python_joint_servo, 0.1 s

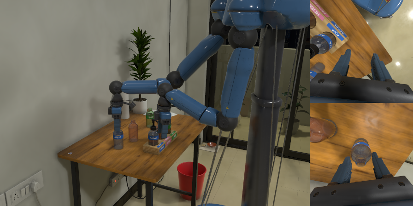R joints -13 37 54 0 -91 10, 634 -91 874, 0 0 -100, -5 100 0, 50. L joints -28 0 114 0 -111 44, 391 50 901, 4 -2 -100, -27 96 -3, 50. Torso joints 727. Base. Camera 411 1462 1500, 1 -95 -30, -100 -2 1
right.servo_j([-0.220, 0.653, 0.944, 0.002, -1.597, 0.167])
right.gripper.move(0.050)
left.servo_j([-0.491, -0.002, 1.991, -0.001, -1.940, 0.763])
left.gripper.move(0.050)
torso.move(0.727)
base.move(0.000, 0.000, 0.000)

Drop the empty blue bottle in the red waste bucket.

right.servo_j([-0.220, 0.654, 0.943, 0.002, -1.596, 0.167])
right.gripper.move(0.010)
